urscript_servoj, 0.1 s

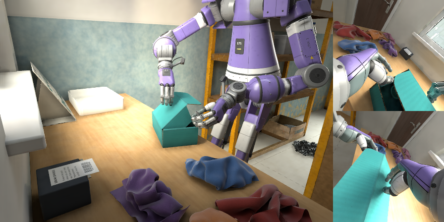R joints 63 32 -77 93 60 -47 -2, 447 -6 896, -1 0 -100, 49 87 -1, 17, tips 17 32 124, 21 63 126, 4 63 125, -12 64 122. L joints 0 28 -34 105 -45 -42 156, 420 136 861, 72 -56 -42, -55 -82 15, 14, tips 15 -30 125, 21 -58 125, 2 -59 124, -12 -60 121. Torso joints 527. Base. Camera 932 722 1155, -51 -79 -33, -84 54 2
servoj([1.0997, 0.5588, -1.3413, 1.6220, 1.0459, -0.8273, -0.0361]) # right
rq_move(210) # right
set_thumb([0.017, 0.032, 0.124]) # right
set_index([0.021, 0.063, 0.126]) # right
set_middle([0.004, 0.063, 0.125]) # right
set_ring([-0.012, 0.064, 0.122]) # right
servoj([0.0024, 0.4842, -0.5896, 1.8398, -0.7883, -0.7281, 2.7210]) # left
rq_move(219) # left
set_thumb([0.015, -0.030, 0.125]) # left
set_index([0.021, -0.058, 0.125]) # left
set_middle([0.002, -0.059, 0.124]) # left
set_ring([-0.012, -0.060, 0.121]) # left
set_torso([0.527])
set_base([0.000, 0.000, 0.0000])

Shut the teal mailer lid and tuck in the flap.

servoj([1.1000, 0.5599, -1.3401, 1.6227, 1.0454, -0.8261, -0.0362]) # right
set_thumb([0.016, 0.031, 0.124]) # right
set_index([0.022, 0.064, 0.126]) # right
servoj([-0.0412, 0.5770, -0.5178, 1.8956, -0.7284, -0.6610, 2.6123]) # left
rq_move(218) # left
set_thumb([0.015, -0.031, 0.125]) # left
set_index([0.021, -0.062, 0.126]) # left
set_middle([0.003, -0.062, 0.125]) # left
set_ring([-0.012, -0.063, 0.121]) # left
set_base([0.000, 0.000, 0.0001])
